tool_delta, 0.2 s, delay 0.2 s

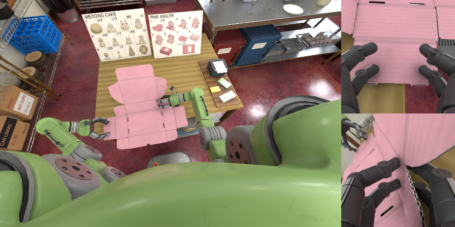R -82 695 400, -93 36 -1, 18 51 84, 0, tips 18 -3 144, 18 9 146, -18 12 142, -18 -3 144. L -410 720 228, 66 73 19, 18 9 -98, 59, tips 18 37 147, 18 -37 147, -18 -37 146, -18 41 147. Base. Camera 1520, 0 91 42, 100 0 0

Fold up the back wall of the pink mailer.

R490483496509514449500t500524483i500456466m500479490r500535472 L499498504485500486501i500500500m500499501r500500499 B500500500
